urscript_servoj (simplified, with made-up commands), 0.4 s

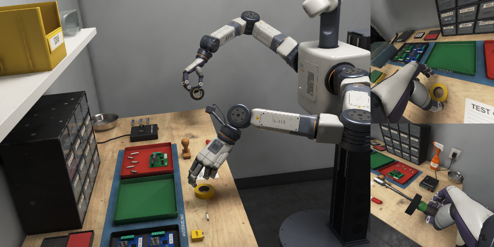R joints -43 123 47 109 99 -39 54, 569 -210 166, 0 40 -92, 100 4 2, 24, tips 15 26 124, 21 65 126, 4 67 125, -13 67 121, -27 62 109. L joints 83 64 -79 94 58 -67 77, 652 379 72, 18 -25 -95, -81 -59 1, 78, tips 15 0 125, 24 -93 126, 6 -94 126, -10 -41 66, -21 -39 60. Torso joints 642. Base. Camera 798 1356 684, -10 -91 -40, -98 15 -9
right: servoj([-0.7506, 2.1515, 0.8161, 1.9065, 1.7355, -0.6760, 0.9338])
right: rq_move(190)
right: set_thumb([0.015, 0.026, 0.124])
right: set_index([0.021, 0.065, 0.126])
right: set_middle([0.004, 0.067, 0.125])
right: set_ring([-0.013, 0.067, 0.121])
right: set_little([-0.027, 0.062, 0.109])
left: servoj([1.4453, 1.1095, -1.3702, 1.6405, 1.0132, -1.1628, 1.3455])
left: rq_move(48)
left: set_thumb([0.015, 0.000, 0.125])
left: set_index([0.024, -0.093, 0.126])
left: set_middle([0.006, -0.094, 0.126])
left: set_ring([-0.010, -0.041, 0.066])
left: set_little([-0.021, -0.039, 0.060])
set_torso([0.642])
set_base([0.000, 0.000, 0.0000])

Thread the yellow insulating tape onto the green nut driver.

right: servoj([-0.7507, 2.1487, 0.8161, 1.9080, 1.7358, -0.6747, 0.9335])
right: rq_move(229)
right: set_thumb([0.016, 0.053, 0.114])
right: set_index([0.020, 0.049, 0.120])
right: set_middle([0.005, 0.056, 0.121])
right: set_ring([-0.012, 0.063, 0.121])
left: servoj([1.3771, 1.1077, -1.4156, 1.6386, 0.9476, -1.0722, 1.3936])
left: set_index([0.024, -0.094, 0.126])
left: set_little([-0.022, -0.039, 0.060])
set_base([0.000, 0.000, -0.0002])
